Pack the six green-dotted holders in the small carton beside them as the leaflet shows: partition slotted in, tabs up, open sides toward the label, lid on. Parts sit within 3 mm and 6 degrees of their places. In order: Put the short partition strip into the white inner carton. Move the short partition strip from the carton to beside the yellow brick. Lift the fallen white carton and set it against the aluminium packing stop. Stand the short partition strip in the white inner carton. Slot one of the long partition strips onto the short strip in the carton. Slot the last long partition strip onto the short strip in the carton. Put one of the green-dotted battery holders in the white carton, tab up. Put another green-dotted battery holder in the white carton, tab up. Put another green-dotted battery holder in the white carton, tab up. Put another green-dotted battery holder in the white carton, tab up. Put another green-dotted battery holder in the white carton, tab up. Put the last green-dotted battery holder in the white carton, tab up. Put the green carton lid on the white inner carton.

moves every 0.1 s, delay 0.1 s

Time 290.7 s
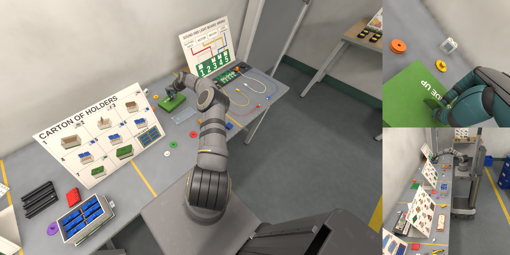C555 R472679430500600500423500564000t513532604i513547606m505537563e519602347 E460555

Rt500503499i501496499m500500499
Rt501506497i501493497m500500497
hold
Rt500507498i501492498m500500497
R500495500m500500497
R500486500
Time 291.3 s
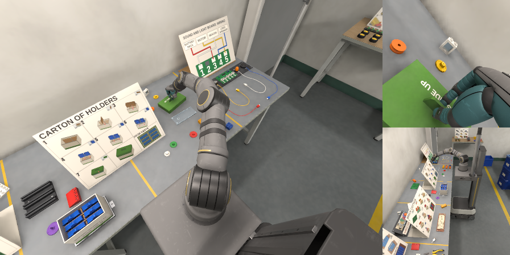C555 R472679430500600500423500564000t513533604i514546605m505537560e519602347 E460555

R500474500t501507498m500500497
R500464500
R504458490500497500500
R511456474500490500500m500500498
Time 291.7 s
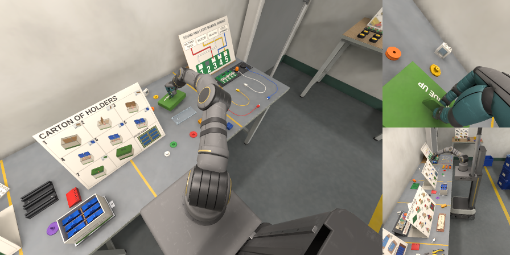C555 R472671430500600500423500564000t513533604i514545606m506537557e519598346 E460555

R518459456500483500500e541460476
R524466442499477500500
R525472433499473500500
R522475428499471500500
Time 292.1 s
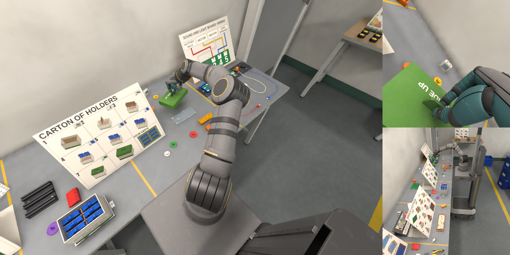C555 R478656414500600501412500547000t513533604i514545606m506537555e535581335 E460555

R516477426499468500500
R509477424499467500500
R501478424499465500500
R493479424498464500500
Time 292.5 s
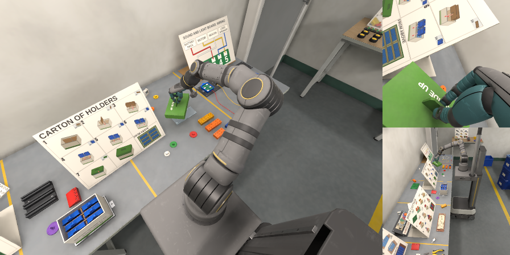C555 R484648392500600501401500516000t513533604i514545606m506537555e545574325 E460555

R485481425498463500500
R478483426498462500500e506493486
R471486428499462500500
R464488431499462500500
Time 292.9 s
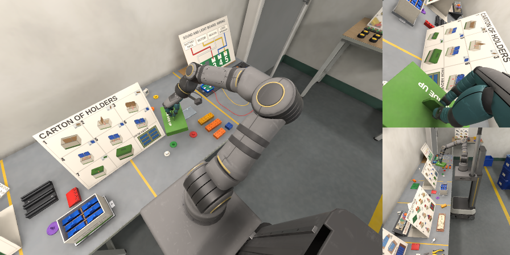C555 R478641362500600501406500467000t513533604i514545606m506537555e549569316 E460555

R458491434499462500500
R453493436499463500500
R450495438499463500500
R448497440499464500500
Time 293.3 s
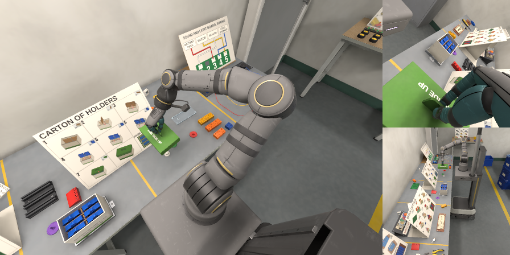C555 R464638338500600501430501429000t513533604i514545606m506537555e541568321 E460555

R447500442499465501500
R445503443499465501500
R445505443499466501500
R445507444499466500500
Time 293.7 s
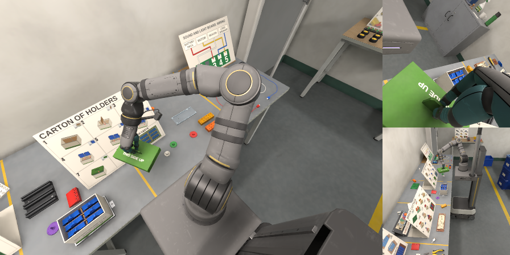C555 R445638317500600500467501405000t513533604i514545606m506537555e521570332 E460555

R446509444499466500500
R447511443500465501500
R448514442500465501500
R450516441500465501500
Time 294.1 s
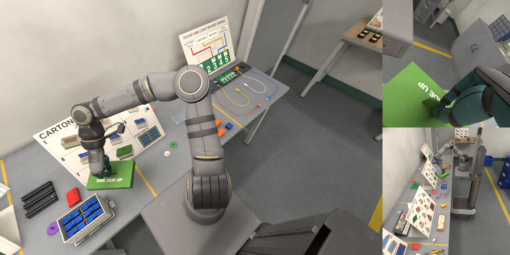C555 R428641300501600500504500400000t513533604i514545606m506537555e499575335 E460555

R453518440500466501500
R457520440500466501500
R464519446500470501500
R473516457500476501500
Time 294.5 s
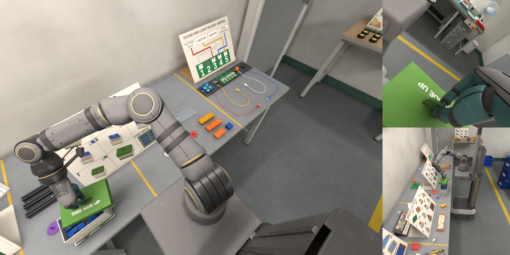C555 R409648276501600500550499414000t513533604i514545606m506537555e463589320 E460555

R483510473500485501500
R492505488t502507498m500501499
R497501497500498501500
hold
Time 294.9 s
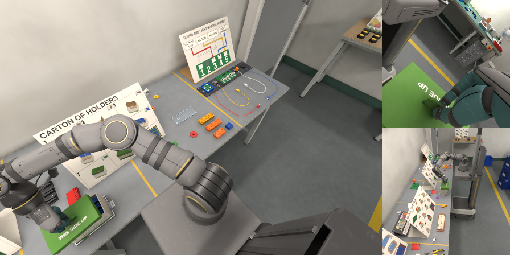C555 R403652266501600500565500424000t513533605i514545606m506537554e456594312 E460555

hold
hold
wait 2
R502499502
hold
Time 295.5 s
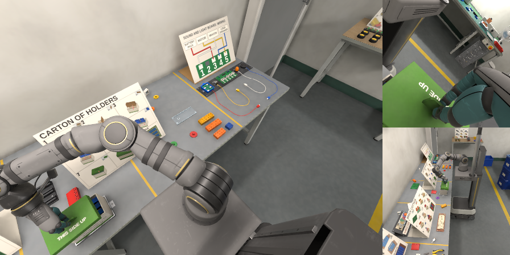C555 R403652266500600500565500424000t513533605i514545606m506538554e456594311 E460555

hold
hold
R501500507497500499500
R501502512494501498500
R501503517492502497500
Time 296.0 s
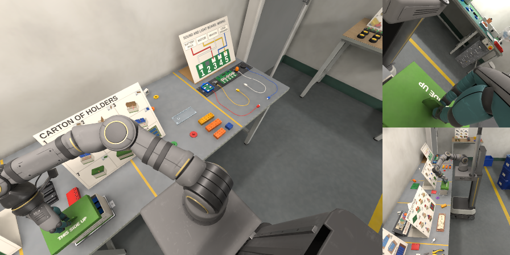C555 R403652267500600499565499424000t513533605i514545606m506538554e456594312 E460555

R500504517491502496500
R500503517491502496500
R500504516492501496500
R501505512494501498500
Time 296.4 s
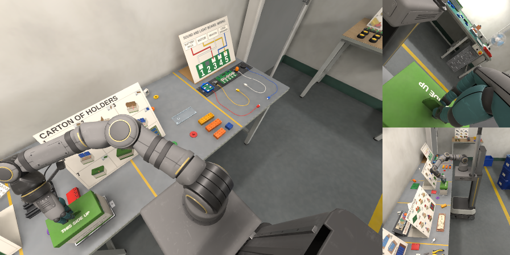C555 R403653272505599489563488423000t513533605i514545606m506538554e457598315 E460555

R501507507
R501507502
R500505500
R500503498
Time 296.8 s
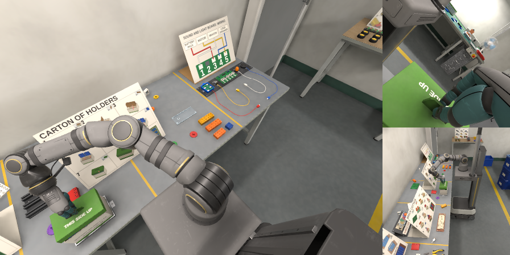C555 R404656275506598484562483423000t513533605i514545606m506538554e457601317 E460555

R500502496
R501502496502500500500
R501504496504500500500
R501505497506500500500
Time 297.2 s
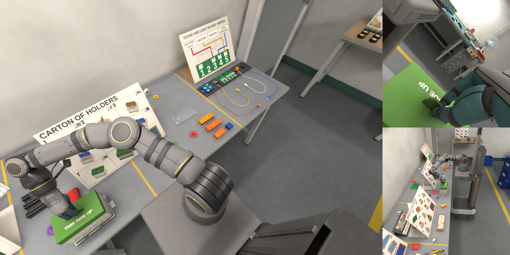C555 R403657274506599484562484423000t513533605i514545606m506538554e457601316 E460555

R501505497506500501500
R501503499505500501500
R501503500
hold
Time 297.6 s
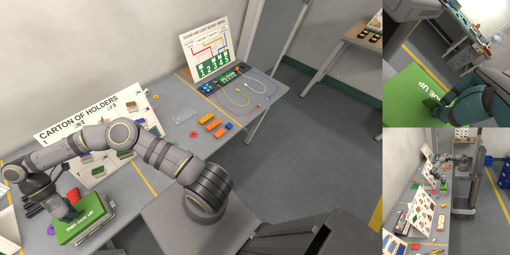C555 R403659273506599491562489422000t513533605i514545606m506538554e456600315 E460555

hold
hold
hold
R501504501
R501508501
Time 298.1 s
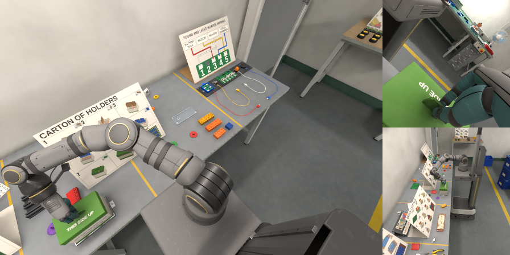C555 R404659273506600492562490422000t513533605i514545606m506538554e456600315 E460555

R501511501500500499500
R500509501
R500505501500500500500
Rt501505498i501495498
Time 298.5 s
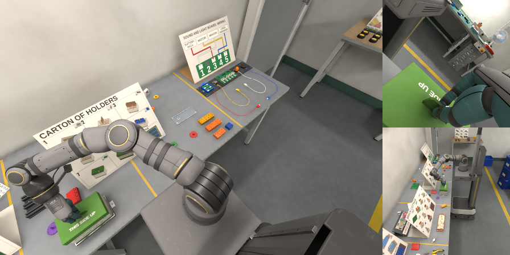C555 R404663273507599492562490422000t513533605i514545606m506538554e456602314 E460555

Rt500502499i500498499
R501500500t500499500i500501500
Rt500499500i500501500
Rt500498500i500502500
Rt500497500i499503500
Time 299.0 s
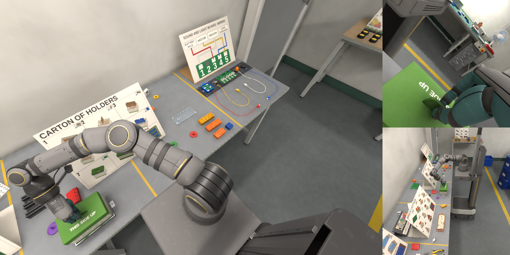C555 R404663273506600492562490422000t513532605i514547606m506538554e456602314 E460555

Rt500494500i499506500m500500501
Rt500492500i499509500m500499504
Ri500507500m500500504
Ri500504500m500499506
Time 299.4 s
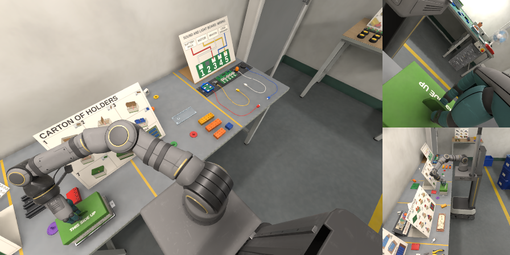C555 R404663273506600492562490422005t513527605i513552606m506538555e456602314 E460555

hold
hold
Rm500500502
hold
hold
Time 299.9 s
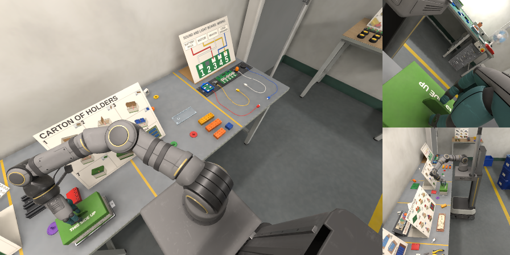C555 R404663273506599492562490422011t513523604i513556606m506537562e456602314 E460555

R501491501
R501482501
R501468501e503489502
R501459501t500498500i500502500
R501451501t500492500i500508500
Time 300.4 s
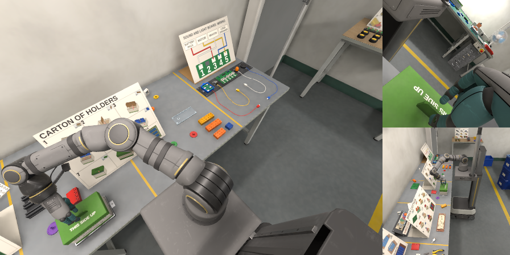C555 R404658273506600492562490422011t513523605i513556606m506537562e456599315 E460555

R500448501
R500454501
R501465500
R501480501
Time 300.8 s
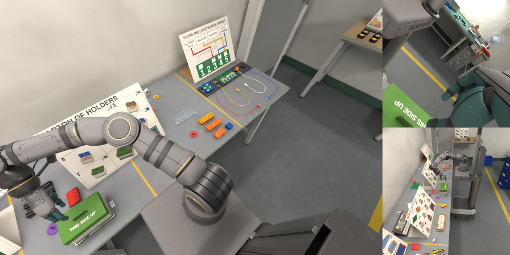C555 R403641273506600492562490422021t513516605i513563606m506537562e458593314 E460555

R501491501
hold
hold
hold
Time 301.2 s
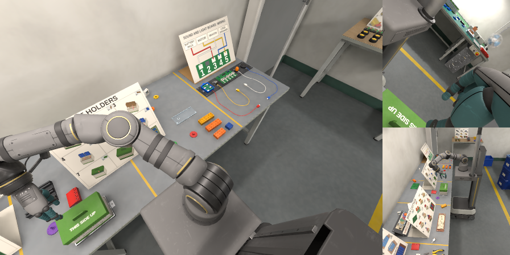C555 R403636273506600492562490422023t513515604i513564606m506537562e458591313 E460555

hold
hold
hold
hold
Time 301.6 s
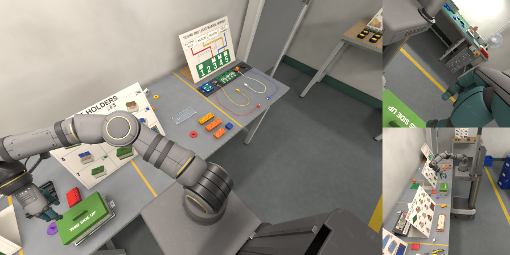C555 R403636273506599492562490422023t513515604i513564606m506537562e458591313 E460555

hold
hold
hold
hold
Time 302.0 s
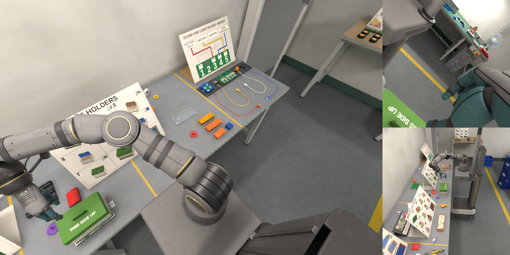C555 R403636273506599492562490422023t513515604i513564606m506537562e458591313 E460555

done
